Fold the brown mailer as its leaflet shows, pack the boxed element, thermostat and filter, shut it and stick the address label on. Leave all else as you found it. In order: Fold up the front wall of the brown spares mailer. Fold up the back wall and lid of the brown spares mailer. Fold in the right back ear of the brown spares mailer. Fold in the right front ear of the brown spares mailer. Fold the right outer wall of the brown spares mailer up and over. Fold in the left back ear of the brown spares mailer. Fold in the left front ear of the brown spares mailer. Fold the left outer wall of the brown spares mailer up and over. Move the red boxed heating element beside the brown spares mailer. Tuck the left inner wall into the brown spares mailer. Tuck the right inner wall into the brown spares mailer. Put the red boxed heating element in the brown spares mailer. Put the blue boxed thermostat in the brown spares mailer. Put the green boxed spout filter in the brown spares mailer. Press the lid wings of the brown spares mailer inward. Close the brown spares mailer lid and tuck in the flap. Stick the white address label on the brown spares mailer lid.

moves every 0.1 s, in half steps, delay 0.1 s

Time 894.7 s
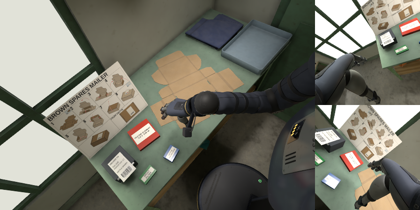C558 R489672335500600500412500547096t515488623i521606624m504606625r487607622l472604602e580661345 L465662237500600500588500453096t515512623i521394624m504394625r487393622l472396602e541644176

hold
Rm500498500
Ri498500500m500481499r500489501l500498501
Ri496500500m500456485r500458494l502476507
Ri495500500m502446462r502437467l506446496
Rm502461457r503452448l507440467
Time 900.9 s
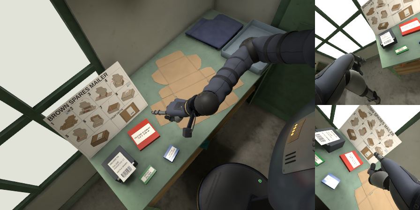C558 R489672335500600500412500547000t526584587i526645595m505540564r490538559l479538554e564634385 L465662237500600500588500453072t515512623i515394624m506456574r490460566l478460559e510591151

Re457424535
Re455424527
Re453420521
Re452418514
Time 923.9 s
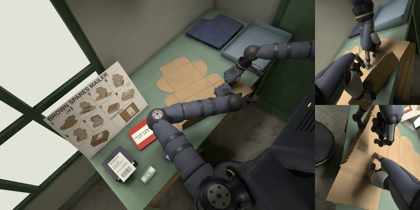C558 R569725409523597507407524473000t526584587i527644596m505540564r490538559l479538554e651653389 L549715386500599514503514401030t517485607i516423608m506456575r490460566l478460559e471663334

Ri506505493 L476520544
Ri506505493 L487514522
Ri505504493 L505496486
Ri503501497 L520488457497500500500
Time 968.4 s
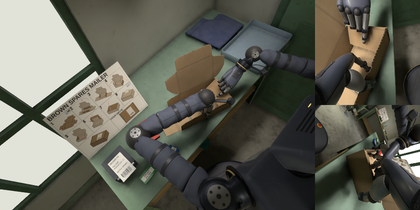C558 R551714398458590513445486418046t515509624i515597625m506544573r490540566l479539559e653682385 L528718366498596473481473406038t519471625i525450624m501386626r492478591l479462594e453663318

R505516496485526481500t500504500
R505516496488526481500
R505516496488524481500t500503500
R505516496485524481500
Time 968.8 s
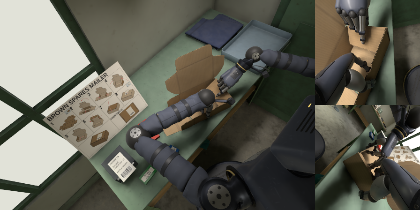C558 R552714397472595510429486431042t515513624i515597625m506543572r490540566l479539559e654680385 L528718366498596473481473406038t519471625i525450624m501386626r492478591l479462594e453663318

R504516495485524481500t500502500
R504516495487524480500t500502500
R501516494487524480500
R501516494485526481500
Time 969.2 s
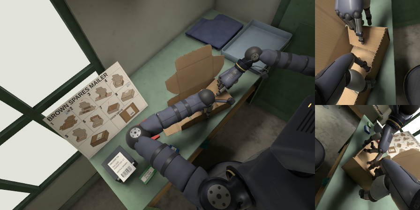C558 R553714395487599503415490448039t515516624i515597625m506543571r490540566l479539559e652678386 L528718366498596473481473406038t519471625i525450624m501386626r492478591l479462594e453663318

R501516494487524482500t500497500i500497501e492488506
R500516497492514486500t500504500i500489502m500501503r500500499
R502518499497504492500m500501502l500501499
R503518500m500501501r500500498l500501498
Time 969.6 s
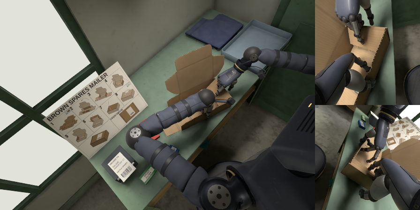C558 R553714394494600499409494458035t515518624i515593626m507543569r491540565l479539559e652676387 L528718366498596473481473406038t519471625i525450624m501386626r492478591l479462594e453663318

Rt500502499
Rt500502499i500494500
Ri500494500
Ri500493500
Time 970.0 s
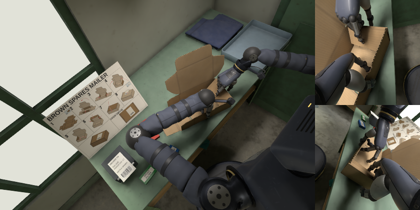C558 R553714394494600499409494458031t515521623i515591626m507544568r491540564l478540558e652676387 L528718366498596473481473406038t519471625i525450624m501386626r492478591l479462594e453663318

Rt500502500i500493500
Ri500493500
Rt501502500i501493500
Rt501502500i501493500
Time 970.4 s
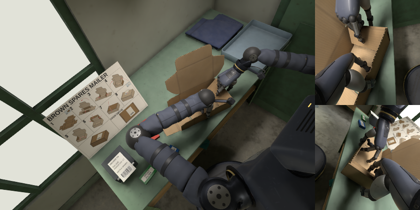C558 R553714394494600499409494458028t515523623i515589626m507544568r491540564l478540558e652676387 L528718366498596473481473406038t519471625i525450624m501386626r492478591l479462594e453663318

R500516500502500489500t500502500i500493500
R497518500505500481500t500502500i500492500
R496518498509500478500t500503500
R495520496509500478500t500503500i501493500
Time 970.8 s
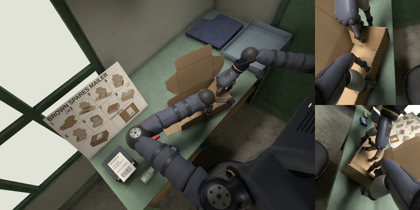C558 R552714394501600502409502458024t516525624i515585626m507543567r491540564l478540558e649675388 L528718366498596473481473406038t519471625i525450624m501386626r492478591l479462594e453663318

R493520498507498477500t500504500i501493500
R494520499507498477500t500504500i501494500
R496520498507500477500t500505499i500494499
R497518500509502478500t500505499i500494499
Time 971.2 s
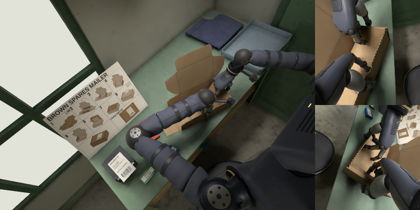C558 R551715393518598509411520459016t516530623i515577625m507544569r491540564l478540558e640672392 L528718366498596473481473406038t520471625i525450624m501386626r492478591l479462594e453663318

R496516501507500480500i500495500
R496510501507500480500t500504499
R493508500509500478500t500506499i500496500r499500499
R493510500508500481500t501509498i501495499m500500499l501500499
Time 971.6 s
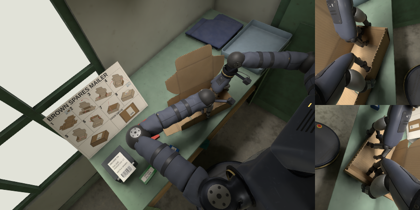C558 R550717393532594515415535461013t516531623i515573625m507544571r490540563l478540558e632670394 L528718366498596473481473406038t519471625i525450624m501386626r492478591l479462594e453663318

R494508499504500489500t501511498i501495499
Rt501513497i501495500r500501499
R494506499500500497500t500514497i500495500m500500499l500500499
R494506499t501515496i501494499
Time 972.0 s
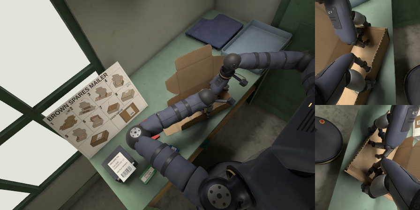C558 R551717393536592517417540462010t516532623i516570625m507544570r490541562l479540556e630669395 L528718366497596473481473406038t519471625i525450624m501387626r492478591l479462594e453663317

Rt501515496i501494499r500500499
Rt501516495i501493498m500500499
Rt501517495i500493498l500500499
Rt501518494i500492498
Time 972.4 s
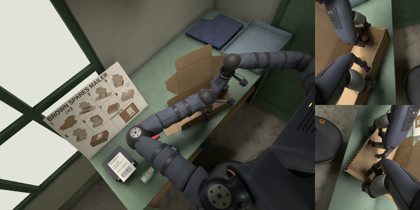C558 R551717393536592517417540462007t516533623i516567624m507544569r490541561l478540556e630669395 L528718366497596473481473406038t519471625i525450624m501387626r492478591l479462594e453663317

Rt502518494m500500499r500501499
Rt502519493i501493498
Rt502520493i501493498
Rt502521492i501492498r500500499l501501499
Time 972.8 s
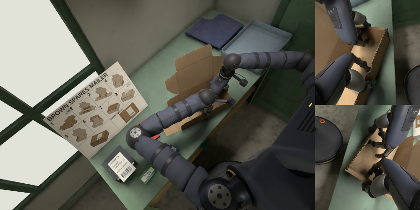C558 R551717393536592517417540462004t516534623i516564623m507544568r490542561l478540555e630669395 L528718366497596473481473406038t519471625i525450624m501387626r492478591l479462594e453663317

Rt502522492i501492498m500500499
Rt502523491i501492498
Rt503524490i502491497
Rt503524490r500500499
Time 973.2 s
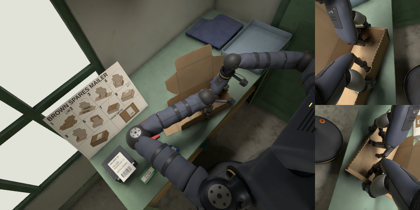C558 R551717393536592517417540462002t516536622i516562623m507544567r490541560l479541554e630669395 L528718366497596473481473406038t519471625i525450624m501387626r492478591l479462594e453663317

Rt503525490i501490497l500500499
Rt503526489i501490497m500500499
Rt503527488i501490497
Rt503527487i501491497
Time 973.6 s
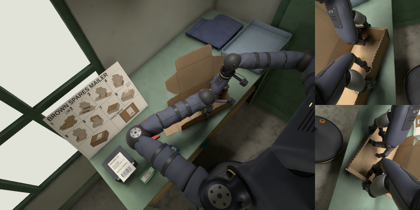C558 R551717393536591517417540462000t516537622i517558622m507544566r490541559l478541553e630669395 L528718366497596473481473406038t519471625i525450624m501387626r492478591l479462594e453663317

Rt502525489i502487494m500501499r500501499
Rt502525488i502486493
Rt503526487i502486493
Rt503528487i502486494l500501499
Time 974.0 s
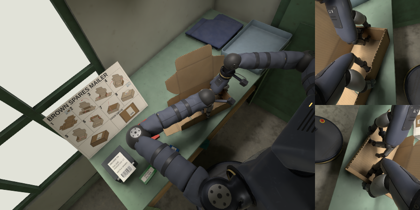C558 R551717393536592517417540462000t516537622i517557621m507545565r490542558l478541553e630669395 L528718366497596473481473406038t519471625i525450624m501387626r492478591l479462594e453663317

Rt504529486i503485494
R489502496498500501500t504530485i503485493m500500499r500500499
R492500496492500513500t504531484i503483492
R496498498487498525500
R499496498484498532500t503533482i500483491
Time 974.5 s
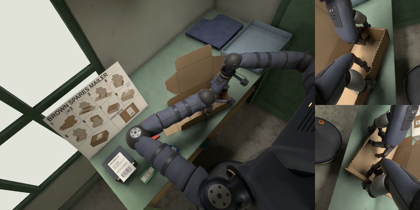C558 R551717393530594514414533461000t517537622i521556621m507545564r490542557l478542552e635671394 L527718366498596473481473406038t519471625i525450624m501387626r492478591l479462594e453663317

R500494500483500533500t504535481i498484491r499501499l500500499
R501494502482500536500t505537479m500499499e555516480
R504494502482500536500t506539477i503487493m500499499
R505496504483500538500t506541476i502488494m500498500r500500499
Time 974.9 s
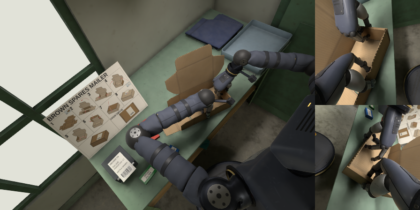C558 R550716393508600504410508457002t516533623i518551619m506549566r490543557l478542551e645675390 L527718366498596473481473406038t519471625i525450624m502386626r492478591l479462594e453663317

R506496505482502539500m500498500
R508498507482502539500t506541477m500498500
R506500505482502536500t506542476i502490495
R504508505
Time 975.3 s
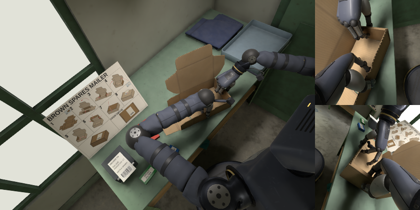C558 R551715393487599494411485457005t516532624i517551620m506553570r490543556l478542551e652679386 L527718367498596473481473406038t519471625i525450624m502386626r492478591l479462594e453663317

R501516504493504510500
R501522504
R501530504494502505500
R501536504
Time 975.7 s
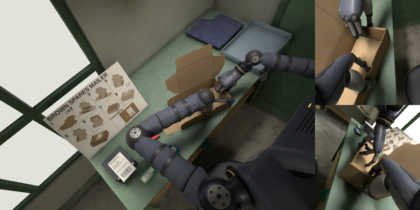C558 R551715393478597492412477458006t516532624i517551620m506555571r490543556l478542551e655681384 L527718367498596472481472406038t519471625i525450625m502386626r492478591l479462594e453663318

R502540503t504541478i503485491
R502542503
hold
hold
Rt503531487i502489494m500497499
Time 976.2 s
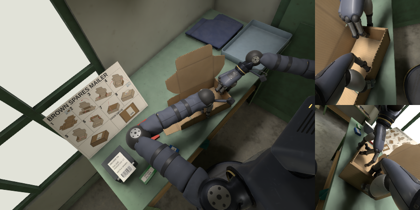C558 R551715393478597493412477458007t516532624i518551620m506555571r490543556l478542551e655681384 L527718366498596472481472406038t519471625i525450625m502386626r492478592l479462594e453663318

Rt500510498i500497499m500499500
R502540503t500499500i500501500m500500501
R502538503t500498500i499502500m500499500
Rt500497499i499503500
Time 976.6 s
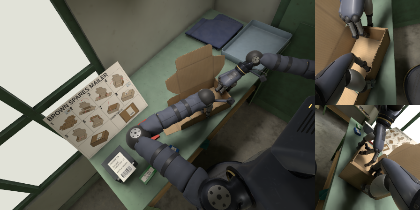C558 R550716393477597492412476458010t517529624i519553620m505556572r490544555l478542551e655682384 L527718366498596472481472406038t519471625i525450625m502386626r492478592l479462594e453663318

Rt500497500i499505501m500499500r500499502
Rt499486500i498519504m500493502r500498505l500500502
Rt499476500i498529505m501492501r500497509l501498505
Rt499482500i498524503m501491502l501499504
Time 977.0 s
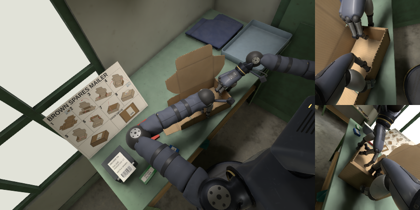C558 R550716393475596492413474459020t516523624i518561622m505555572r490543555l478542551e656682383 L527718366498596472481472406038t519471625i525450625m502386626r492478592l479462594e453663318

Rt499493500i498512501m501490502r500499509l501498504
Rm501487503r500499509l501499503
Rt500502500m501487503r500500513l501499503
Ri500501500m501488502r500501512
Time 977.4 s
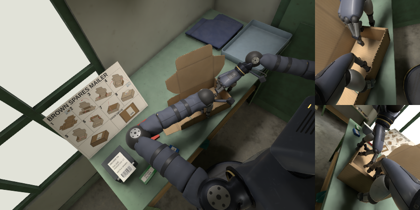C558 R549715392475596492413474459045t515507624i515585625m506549572r490540561l478539557e655682384 L527718366498596472481472406038t519471625i525449625m502386626r492478592l479462594e453663318

Rm500490503l500500502
R516544508m500490501r500502510
R517544509r500502509
R517542509m500491500r500503508
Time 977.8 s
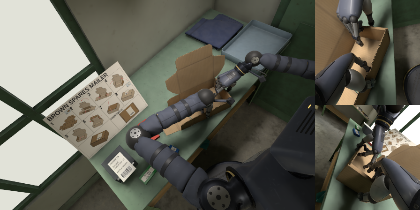C558 R549714392475597493413474458042t515508624i515585625m506544575r490539567l478539560e655682384 L527718366498596472481472406038t520470625i525449625m502385626r492478592l479462594e453663318

R517532509494500495500m501491499
R517518509494500492500r499502506
R517504509497502492500r499500499 L499518498
R516494511498502494500m500495498r500499495
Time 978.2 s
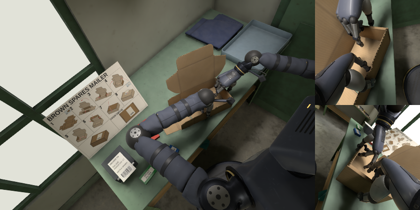C558 R550714392479598492412478458040t515508624i515585625m507540577r490542574l478539560e654680385 L528718367498596472480472406038t520470624i526449625m503385626r492477592l479462594e453663318

R512496509r500499495 Li498506498
R508496507m500497494r500499496 Li498505498m499501501
R504476505496500505500m500501499r500500498e509488498
R504452505496500508500m500505501r500500498 L495518494
